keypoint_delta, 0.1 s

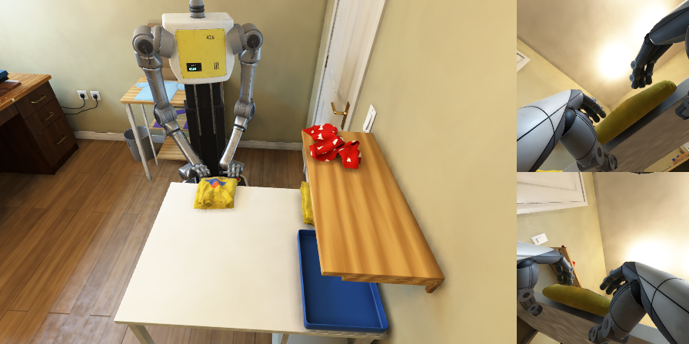R -218 918 988, 61 8 -79, 5 -100 -7, 69, tips 12 8 134, 25 94 135, 6 93 135, -12 94 131. L -98 919 981, 3 8 -100, 0 100 9, 69, tips 12 -8 134, 25 -94 135, 6 -94 136, -11 -94 132. Base. Camera 1697, 2 65 76, 100 -4 0

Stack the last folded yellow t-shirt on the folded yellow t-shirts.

R502500491500505501500496500t500500500i500499500m500499500r500499500 L499499491501500500501500500t500500500i500500500m500500500r500500500 B500500500
